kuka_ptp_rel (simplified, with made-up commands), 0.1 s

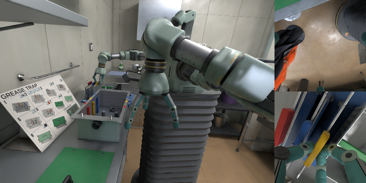R joints 92 59 -97 80 -121 89 7, 572 -456 141, 20 -4 -98, -96 19 -20, 5, tips 0 -19 147, 5 5 146, -5 5 146. L joints 120 87 -95 131 -124 138 -96, 284 409 276, 0 0 -100, 0 -100 0, 142, tips 0 82 147, 71 -41 147, -71 -41 147. Torso joints 432. Base. Camera 382 790 492, -13 -94 -32, -99 11 7

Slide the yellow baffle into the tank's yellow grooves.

R: PTP_REL {A1 1.75, A2 0.01, A3 -0.23, A4 0.35, A5 -0.30, A6 1.87, A7 -0.87}
R: GRIP(38.6)
